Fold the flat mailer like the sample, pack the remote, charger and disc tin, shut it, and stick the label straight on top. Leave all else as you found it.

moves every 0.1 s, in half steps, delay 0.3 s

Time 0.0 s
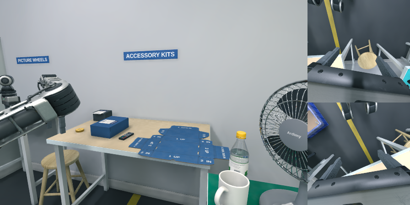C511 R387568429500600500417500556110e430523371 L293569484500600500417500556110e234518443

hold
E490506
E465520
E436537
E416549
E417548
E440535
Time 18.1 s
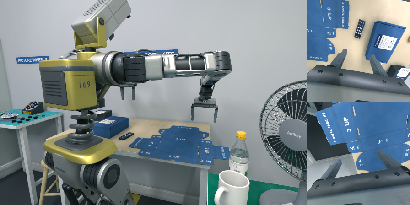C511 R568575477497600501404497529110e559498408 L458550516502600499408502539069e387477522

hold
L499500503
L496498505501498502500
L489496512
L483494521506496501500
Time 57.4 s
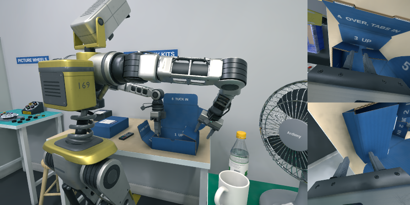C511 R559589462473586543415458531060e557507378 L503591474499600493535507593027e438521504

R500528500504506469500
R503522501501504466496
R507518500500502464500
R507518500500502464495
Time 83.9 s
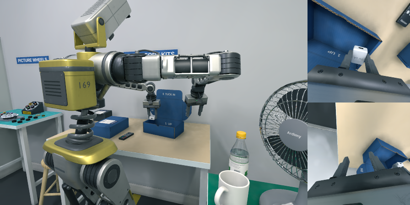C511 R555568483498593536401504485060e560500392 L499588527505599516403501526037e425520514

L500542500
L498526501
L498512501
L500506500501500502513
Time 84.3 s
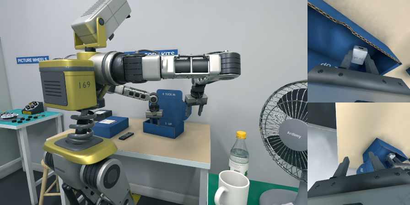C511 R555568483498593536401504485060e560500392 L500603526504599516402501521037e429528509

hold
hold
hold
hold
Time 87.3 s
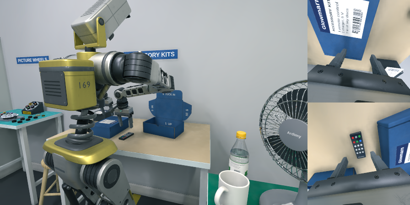C511 R454590501509599514412501548069e513521463 L409582545514596526410501544079e335506504

L396510463503506501500
L396516463503506501500e454474405
L401522467503506498500
L426530475503506498500
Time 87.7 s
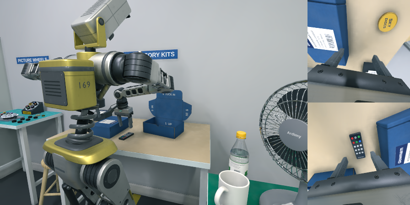C511 R454590501508599515412500548069e513521463 L387583538517595527413501549086e322500484

L452534481
L478522493
hold
hold
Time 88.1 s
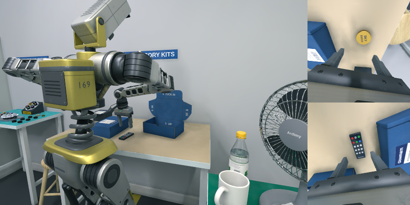C511 R454590501508599515412500548069e513521463 L369588531519594529415501552086e317496471

hold
R501536502500500500497
R499568503e486528497
R499574503500498500496
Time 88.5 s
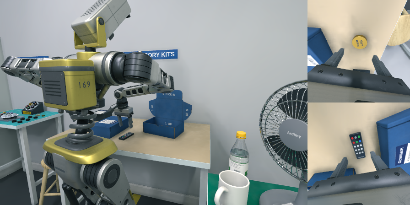C511 R454590501508599515412500548069e513521463 L367590530518594529415500552086e317496471

R498558501
R500538500
R500520500
hold
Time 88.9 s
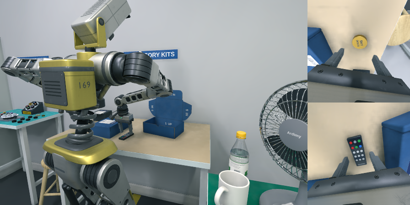C511 R454603502509599514412501547063e510527462 L367590530518594529415500552086e317496471

hold
R500500500502500499496
hold
R500500500500500500496
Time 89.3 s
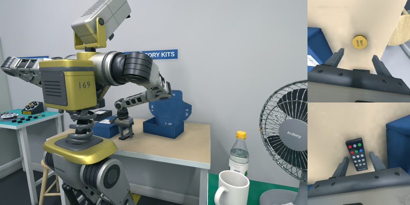C511 R454606502508599515412501547063e510528461 L367590530518594529415500552086e317496471

hold
R500500500500500500496
hold
R500500500500500500496
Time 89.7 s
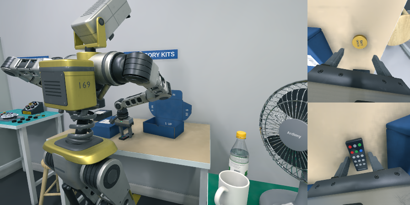C511 R454606502509598515412501547055e510528461 L367590530518594529415500552086e317496471

hold
R500500500500500500496
hold
R500500500500500500496
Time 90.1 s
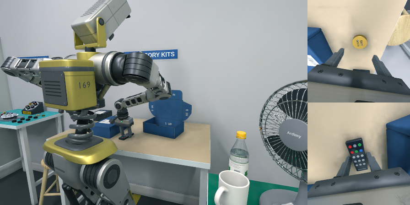C511 R454606502509598515412501547047e510528461 L367590530518594529415500552086e317496471

hold
R500500500500500500496
hold
R500500500500500500496
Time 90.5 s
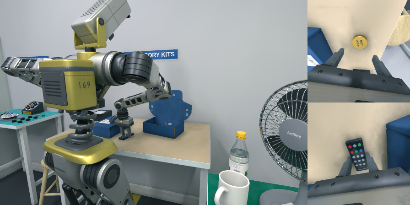C511 R454606502509598515412501547039e510528461 L367590530518594529415500552086e317496471

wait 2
R500490500
R500476500
R506448501500504500500
R514424503500508500500e523458506
R529412507500512500500e531450503
R545412511500512500500e542452494
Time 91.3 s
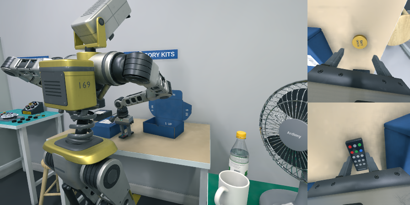C511 R455601502509598515412501548039e511526462 L367590530518594529415500552086e317496471

R566424514498512501500e554456484
R583440517500512500500e560462475
R594460519499512498500e558468471
R600472521499512498500
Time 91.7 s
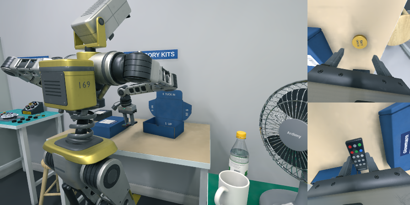C511 R464583504510599514417500555039e520516461 L367590530518594529415500552086e317496472

R603484521500512500500
R604492520500512500500
R604502520500512500500
R604508520500512500500
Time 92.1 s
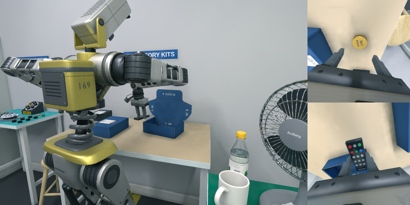C511 R484576508511599513422500563039e532511454 L367590530518594529415500552086e317496471

R603520521500512500500
R599530519500512500500e519506478
R591546519501512497500
R582560515501512497500
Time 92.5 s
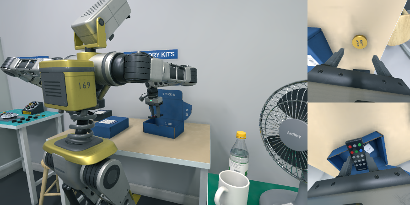C511 R507578512512599512428500569039e540511446 L367590530518594529415500552086e317496471

R564580510500512500500
R546586508502510499500
R523578506502508499500
R508560502502506499500
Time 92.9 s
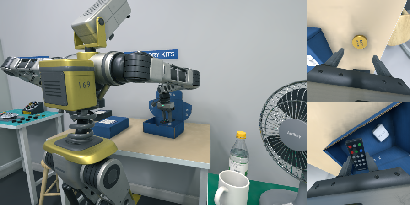C511 R524590515513599510434501575039e540517444 L367590530518594529415500552086e317496471

R501538502500504500500
R500524500
R498512501
R500506500500500500513
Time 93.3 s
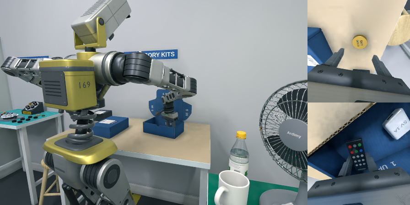C511 R527603516514598510438501578039e537524445 L367590530518594529415500552086e317496471

R500500500
Re501492502
hold
hold
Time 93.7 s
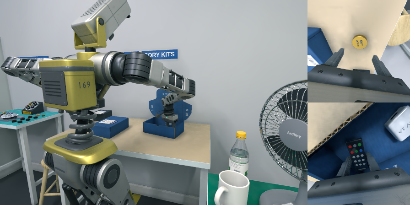C511 R527605516514599510438501579052e536525445 L367590530518594529415500552086e317496471

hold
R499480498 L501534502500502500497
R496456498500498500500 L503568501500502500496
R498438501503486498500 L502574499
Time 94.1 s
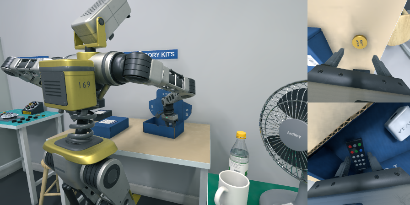C511 R527605516514599510438501579052e536524446 L367590530518594529415500552086e317496471

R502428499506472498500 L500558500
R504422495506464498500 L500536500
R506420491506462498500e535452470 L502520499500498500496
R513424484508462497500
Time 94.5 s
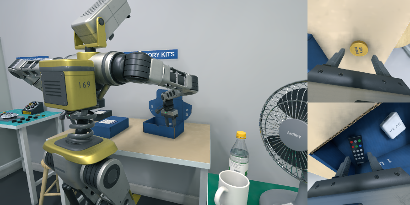C511 R527593516514598514431499572052e541518443 L367603531519594529415500553082e320500481

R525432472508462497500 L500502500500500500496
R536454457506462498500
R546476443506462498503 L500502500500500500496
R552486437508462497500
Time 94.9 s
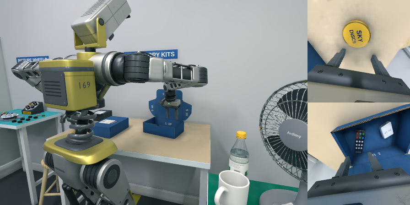C511 R530577512510597523413498550052e549509434 L367606531518594529415500552074e321501482

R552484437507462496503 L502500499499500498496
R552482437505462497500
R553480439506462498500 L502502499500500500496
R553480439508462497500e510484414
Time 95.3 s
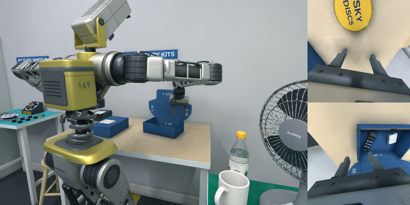C511 R540573499505595530403498523058e557507415 L367606531518594529415500553066e321501482

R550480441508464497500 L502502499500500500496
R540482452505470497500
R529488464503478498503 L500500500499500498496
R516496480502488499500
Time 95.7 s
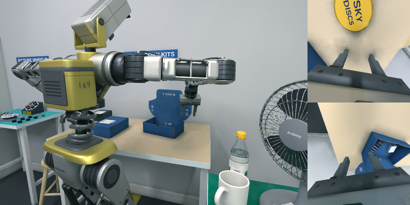C511 R551568486498593536400499496058e560504396 L367606531518594529415500552058e321501482

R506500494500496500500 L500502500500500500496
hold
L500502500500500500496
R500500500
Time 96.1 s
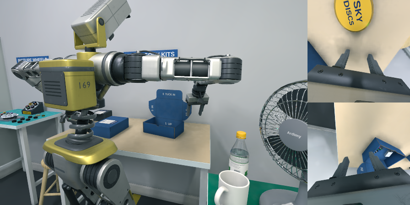C511 R555567481495593537401500486061e559504390 L367606531518594529415500552050e321501482

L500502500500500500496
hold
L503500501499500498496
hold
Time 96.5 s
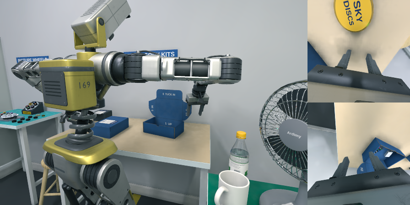C511 R555567481495593537401500486061e559504390 L367606531518594529415500552042e321501482

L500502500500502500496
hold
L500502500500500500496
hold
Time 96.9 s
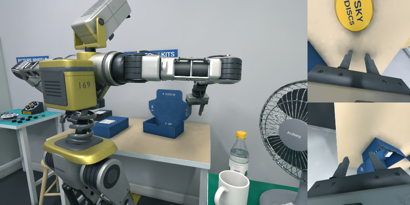C511 R555567481495593537401500486061e559504390 L367606531519594529415501553034e321501482

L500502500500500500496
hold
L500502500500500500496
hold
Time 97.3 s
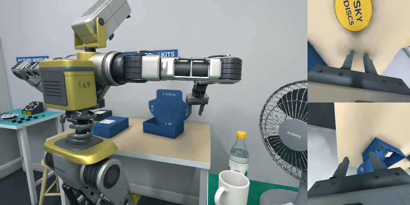C511 R555567481495593537401500486061e559504390 L367606531519594529415500553026e321501482

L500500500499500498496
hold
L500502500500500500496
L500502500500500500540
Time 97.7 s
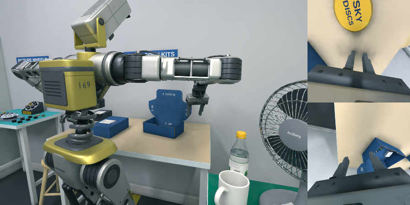C511 R555567481495593537401500486061e559504390 L367606531519594529415501553018e321501482

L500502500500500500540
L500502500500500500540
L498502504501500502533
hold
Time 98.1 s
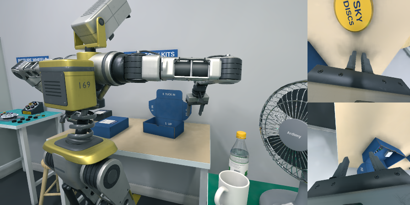C511 R555567481495593537401500486061e559504390 L368606530519594529415501553047e321501482

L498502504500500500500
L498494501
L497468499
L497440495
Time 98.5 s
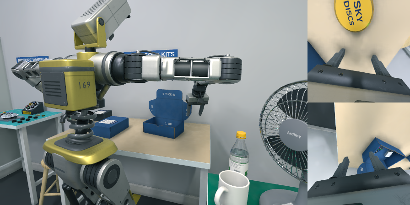C511 R555567481495593537401500486061e559504390 L367606531518594529415500553080e321501482

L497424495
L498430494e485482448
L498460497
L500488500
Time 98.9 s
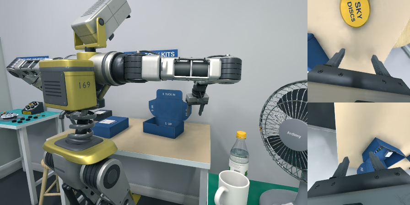C511 R555567481495593537401500486061e559504390 L367595530519594529415500553080e318497475

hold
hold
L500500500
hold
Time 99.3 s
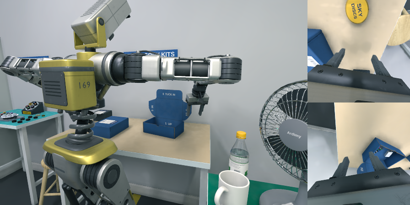C511 R555567482495593537401500486061e559504390 L367590530519594529415501553080e317496471

L496500486
L490500463500500500505
L482500440
L479500425
L477500417e495476431
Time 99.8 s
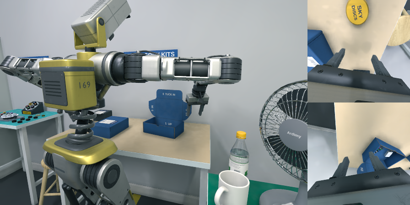C511 R555567482495593537401500486061e559504390 L366590526519594529415501553085e316494468

L477500414e499478426
L484522439
L496554476498500501496
L504570502
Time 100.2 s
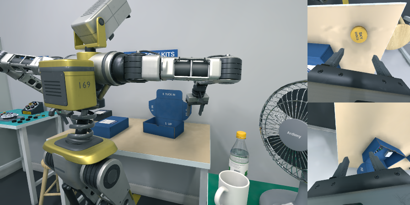C511 R555567482495593537401500486061e559504390 L361590509519594529415500553085e315489454

L503566505
L501546502
L500526500
L500512500
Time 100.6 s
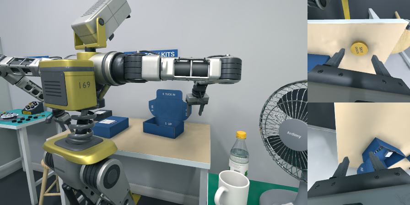C511 R555567482495593537401500486061e559504390 L361602507518594529415500553081e315497458

hold
hold
L500502500500500500496
hold
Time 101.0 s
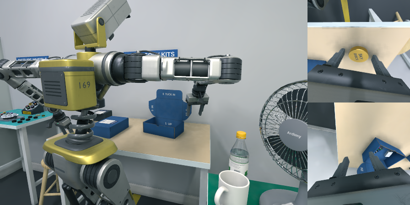C511 R555567481495593537401500486061e559504390 L361606507518594529415500553081e315500459

L500500500499500498496
hold
L500502500500500500496
hold
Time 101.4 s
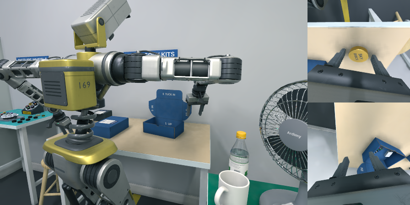C511 R555567481495593537401500486061e559504390 L361606507518594529415500553073e315500459

L500502500500500500496
hold
L500500500499500498496
hold
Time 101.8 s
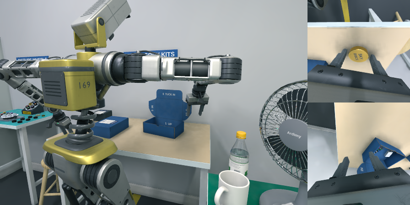C511 R555567481495593537401500486061e559504390 L360606507518594529415500553065e315500459

L500502500500500500496
hold
L500502500500500500496
hold
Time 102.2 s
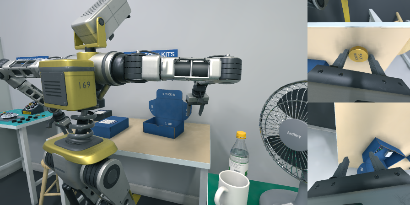C511 R555567481495593537401500486061e559504390 L360606507518594529415500553057e315500459

L502500499500500500496
hold
hold
hold
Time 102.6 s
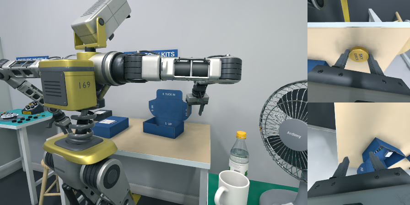C511 R555567481495593537401500486061e559504390 L360606507518594529415500553055e315500459

hold
hold
L498502501
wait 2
L498500501
L498492501
L501478502
L512450507500502500500e500470486
L524426515500504500500e501462483
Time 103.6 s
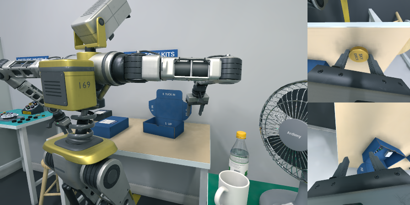C511 R555567482495593537401500486061e559504390 L360606507518594529415500553055e315499459

L548422529500504500500
L568432541502506499500
L583450550502506499500
L591464555499506498500
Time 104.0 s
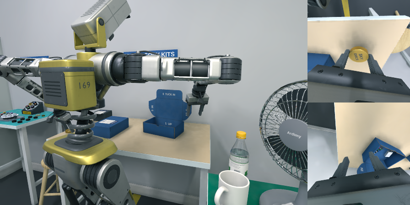C511 R555567481495593537401500486061e559504390 L364594509518594528416500554055e315493457

L595476560499506498500
L595484560500506500500
L596490559502506499500
L598494558502506499500
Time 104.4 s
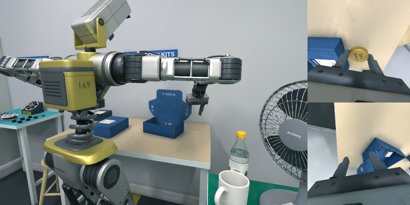C511 R555567481495593537401500486061e559504390 L382584520520594527418501558055e318499474

L598496558500506500500
L597498556500506500500e575516596
L599500552502506499500e584510588
L601498548502506499500
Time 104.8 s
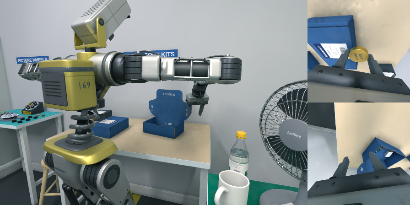C511 R555567481495593537401500486061e559504390 L402582532522594527421501561055e329504497

L604500542500506500500
L606500538500506500500
L608500529502506499500
L610498521502506499500
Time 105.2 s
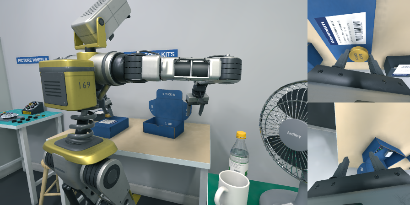C511 R555567481495593537401500486061e559504390 L424582543523594526424501565055e348506514

L611498513500506500500
L612498503500506500500e604506527
L612498491502506499500e601500519
L609498481502506499500
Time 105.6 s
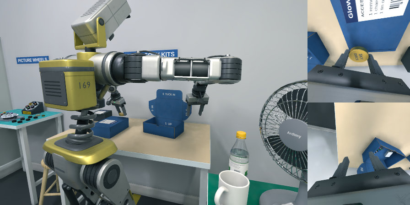C511 R555567481495593537401500486061e559504390 L447582549524594525427501568055e369509523

L606498468500506500500
L604498458500506500500
L603498453502506499500
L605500455502506499500e596504482
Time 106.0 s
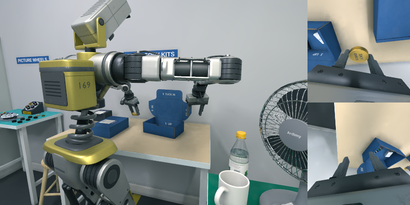C511 R555567481495593537401500486061e559504390 L470582546525594524430500571055e390510526

L604500458500506500500
L604500462500506500500
L602510473
L595526488501506497500
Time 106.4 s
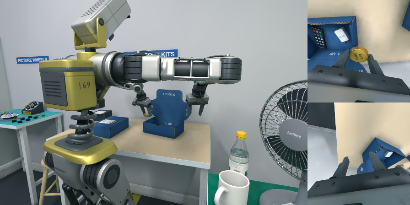C511 R555566482495593537401500486061e559504390 L493582537526594523433500574055e411512522

L565562498501506497500
L533590502502506499500
L512588504
L502566503502504499500
